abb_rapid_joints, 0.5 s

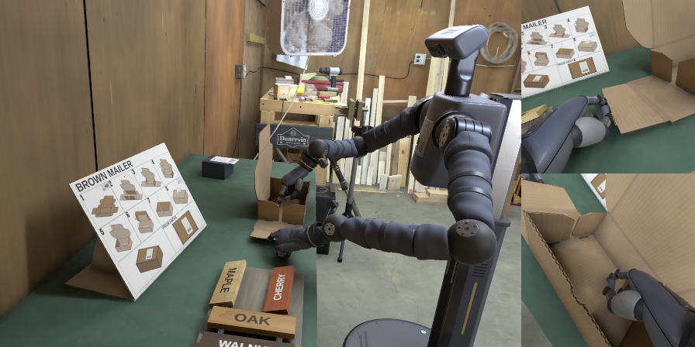R joints 47 31 -63 104 36 -74 39, 523 -67 18, -8 -3 -100, 91 40 -9, 0, tips 32 78 94, 28 105 123, 5 40 64, -10 38 59, -22 38 55. L joints 7 63 -32 108 44 -25 45, 505 279 -7, 18 -41 -89, -98 1 -20, 0, tips 33 -78 95, 31 -106 123, 5 -40 64, -10 -37 59, -22 -37 55. Torso joints 693. Base. Camera 417 1315 579, 16 -94 -31, -98 -19 6
T_ROB_R: MoveAbsJ [46.9,31.0,-62.7,104.1,36.2,-73.7,38.7], vmax, fine, tool0;
T_ROB_R: g_MoveTo 0.0;
T_ROB_R: Set_thumb [32.4,78.3,94.2];
T_ROB_R: Set_index [27.8,105.1,123.0];
T_ROB_R: Set_middle [5.3,40.5,64.2];
T_ROB_R: Set_ring [-9.5,38.0,58.8];
T_ROB_R: Set_little [-22.0,37.6,54.8];
T_ROB_L: MoveAbsJ [6.7,62.7,-31.8,107.9,44.0,-25.5,44.8], vmax, fine, tool0;
T_ROB_L: g_MoveTo 0.0;
T_ROB_L: Set_thumb [32.8,-77.8,94.7];
T_ROB_L: Set_index [30.6,-105.8,122.5];
T_ROB_L: Set_middle [5.2,-40.1,64.1];
T_ROB_L: Set_ring [-10.0,-37.3,58.6];
T_ROB_L: Set_little [-22.2,-37.4,54.5];
Set_torso [692.6];
Set_base [0.0,0.0,0.0];

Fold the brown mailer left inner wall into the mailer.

T_ROB_R: MoveAbsJ [47.3,29.7,-64.0,100.9,38.7,-75.8,37.1], vmax, fine, tool0;
T_ROB_R: Set_thumb [33.2,78.2,95.0];
T_ROB_R: Set_index [26.9,83.5,127.0];
T_ROB_R: Set_middle [5.2,40.5,64.1];
T_ROB_R: Set_ring [-9.5,38.0,58.7];
T_ROB_R: Set_little [-21.9,37.7,54.7];
T_ROB_L: MoveAbsJ [10.8,64.5,-33.6,110.3,51.7,-27.1,43.7], vmax, fine, tool0;
T_ROB_L: Set_thumb [32.8,-77.6,95.0];
T_ROB_L: Set_index [35.3,-101.9,123.6];
T_ROB_L: Set_middle [5.2,-39.7,64.1];
T_ROB_L: Set_ring [-10.0,-37.4,58.6];
T_ROB_L: Set_little [-22.0,-37.5,54.7];
Set_torso [691.7];
